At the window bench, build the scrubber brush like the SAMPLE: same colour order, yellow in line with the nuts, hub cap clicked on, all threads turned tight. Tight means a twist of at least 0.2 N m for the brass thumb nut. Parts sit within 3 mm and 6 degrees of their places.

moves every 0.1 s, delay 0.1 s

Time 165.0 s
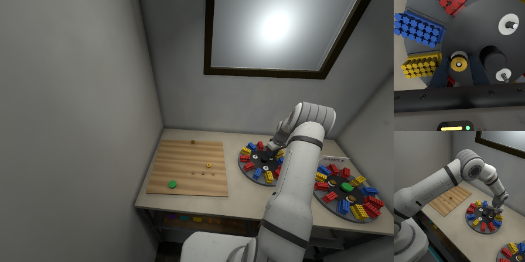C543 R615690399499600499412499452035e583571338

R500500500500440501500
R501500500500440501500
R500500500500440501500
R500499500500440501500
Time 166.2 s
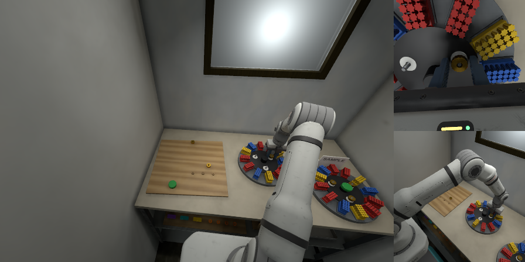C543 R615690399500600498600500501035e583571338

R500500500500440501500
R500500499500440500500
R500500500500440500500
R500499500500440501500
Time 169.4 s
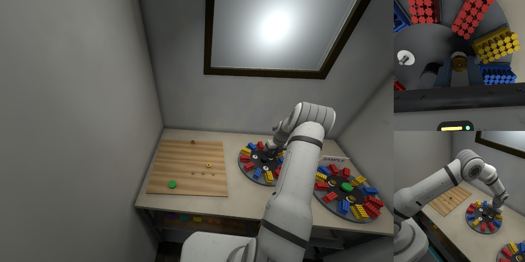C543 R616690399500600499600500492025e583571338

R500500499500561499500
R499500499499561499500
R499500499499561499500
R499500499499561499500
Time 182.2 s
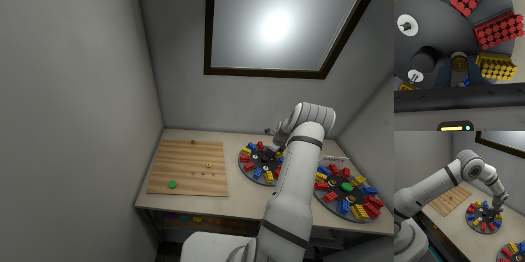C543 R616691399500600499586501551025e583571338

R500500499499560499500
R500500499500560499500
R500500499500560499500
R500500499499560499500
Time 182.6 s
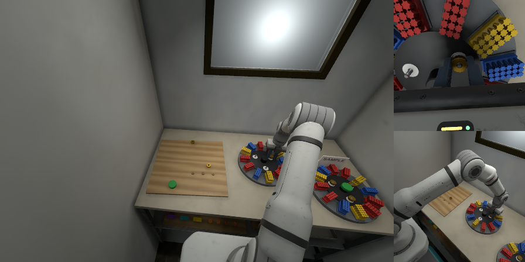C543 R616691399500600499594500466025e583571338

R500500499499560499500
R500500499499560499500
R499500499499560499500
R499500499499560499500
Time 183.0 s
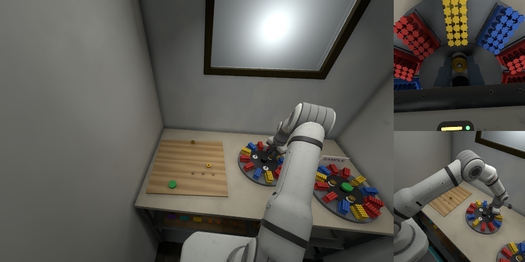C543 R616691399499600499534499406025e583571338

R499500499499560499500
R499500500499560499500
R499500500499560499500
R499500500499560499500
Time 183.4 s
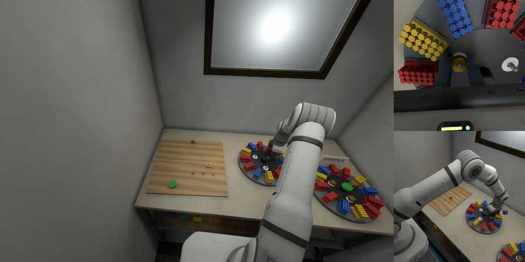C543 R616691399499600499449499414025e583571338

R500500500500560499500
R500500500500559499500
R500500500500557499500
R500500500500547499500
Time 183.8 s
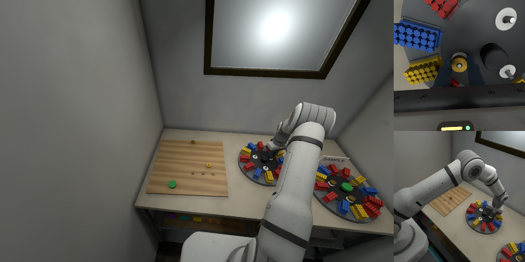C543 R616691399499600500401499484025e583571338

R500500500500533499510
R500500500500517499500
hold
R500499500
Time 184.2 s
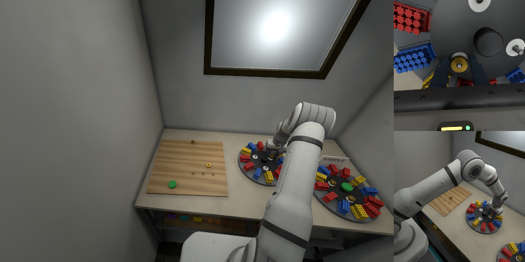C543 R616691399500600500403500525035e583571338

R500499500500500500500
hold
hold
R500500500500475500500
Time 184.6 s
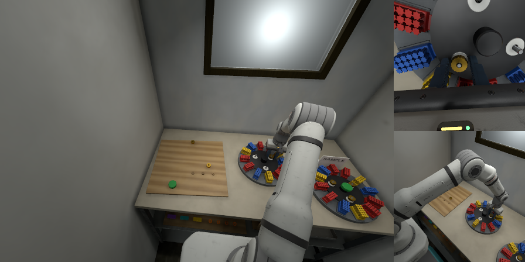C543 R616691399500600500403500525035e583571338

R500500500500450501500
R500500500500440501500
R500500499500439501500
R500499499500439500500
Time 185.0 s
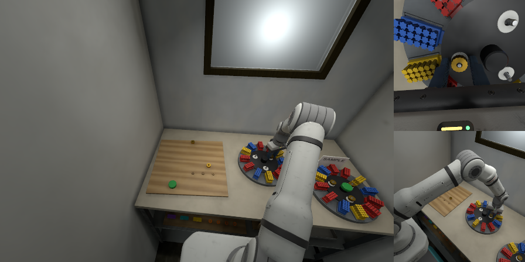C543 R616691399499600499409499458035e583571338

R500499500500439500500
R500500500500439501500
R500500500500439501500
R500500500500439501500
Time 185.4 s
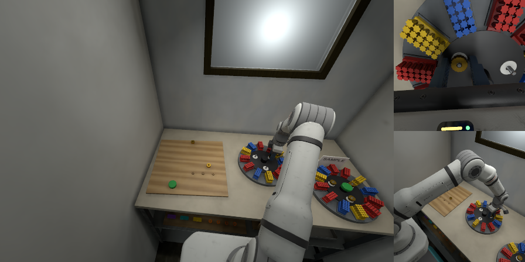C543 R616691399499600499476499403035e583571338

R499499500500439501500
R500500499500439501500
R500500499500439501500
R500500500500439500500
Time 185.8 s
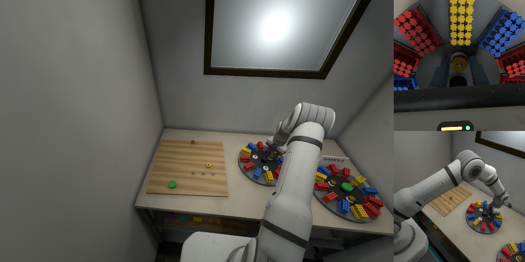C543 R616691399499600498561499421035e583571338

R500499500500439500500
R500499500500439501500
R500500500500440501500
R500500500500445501500
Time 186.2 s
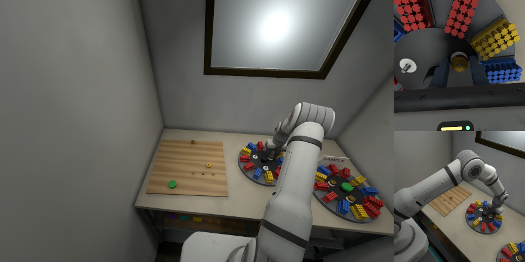C543 R616691399500600498600500498035e583571338

R500500500500454500485
R500500500500473500500
R500500499500490500500
hold
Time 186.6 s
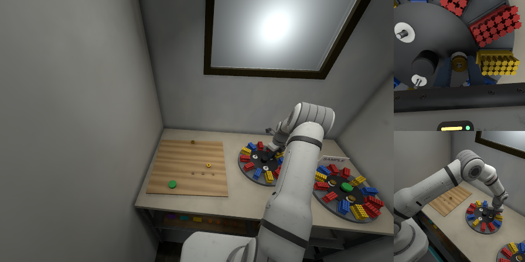C543 R616691399500600498586500550025e583571338

hold
R500499499500500500492
hold
hold
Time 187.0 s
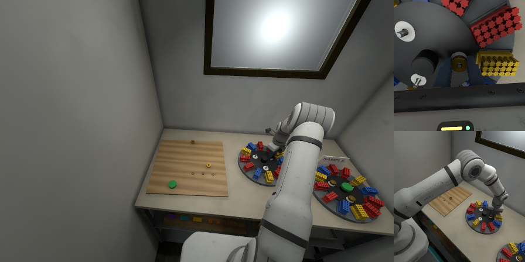C543 R616691399500600499586500551025e583571338

R500499499500525500500
R500500499500550500500
R500500499500560499500
R500500499500560499500
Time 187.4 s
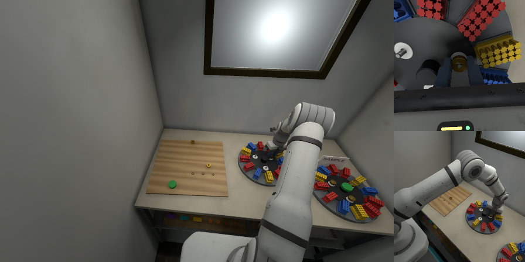C543 R616691399500600499600500508025e583571338

R500500499500560499500
R500500499500560499500
R500500499499560499500
R500500499499560499500
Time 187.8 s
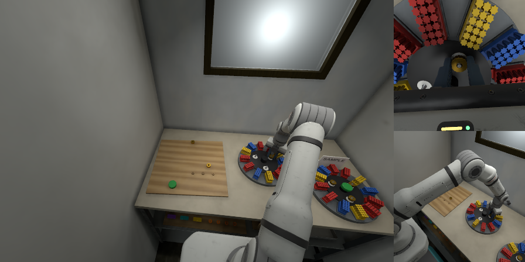C543 R616691399499600499569500428025e583571338

R500500499499560499500
R500500499499560499500
R499500499499560499500
R499500500499560499500
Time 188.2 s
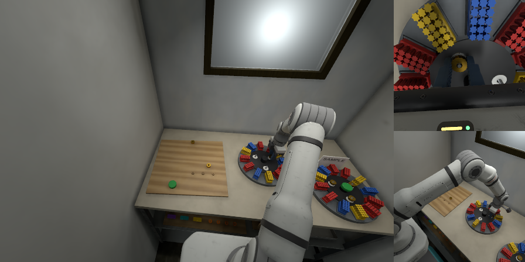C543 R616691399499600499489499401025e583571338

R499500500499560499500
R500500500499558499500
R500500500500547499500
R500500500500533500500
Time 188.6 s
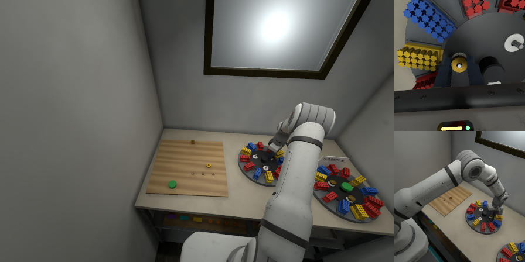C543 R616691399499600499418499442025e583571338

R500500500500518500500
hold
hold
hold
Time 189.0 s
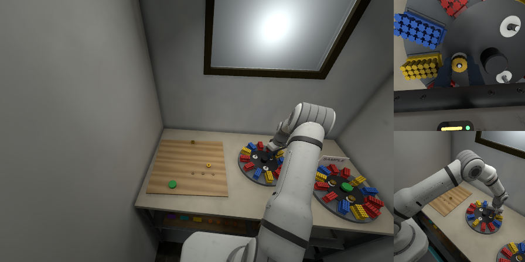C543 R616691399500600499408499461025e583571338

R500499500500501500513
hold
hold
hold
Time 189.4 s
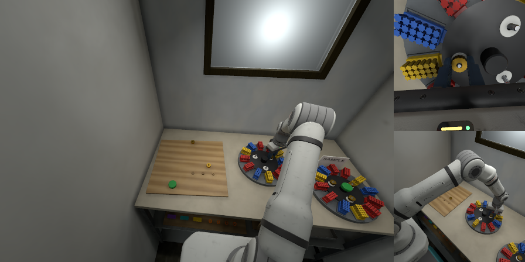C543 R616691399499600499408499461029e583571338

hold
hold
R500495499
R500487499
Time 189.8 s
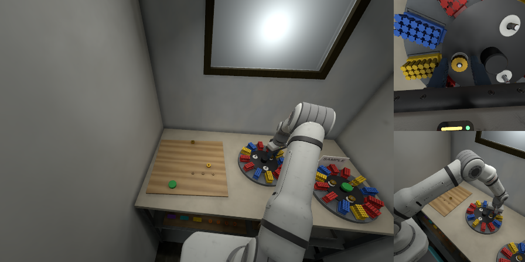C543 R616691399499600499408499462038e583571338

R497481499500499500500
R492481499500497500500
R481484498500490500500
R468489496500481500500
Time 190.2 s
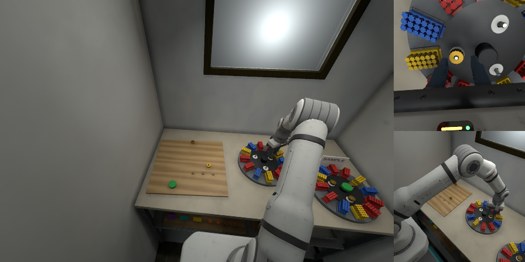C543 R613684398500600499409499459038e581566336

R459492495500474500500
R455494495500468500500
R457496495500465500500
R459497495500464500500
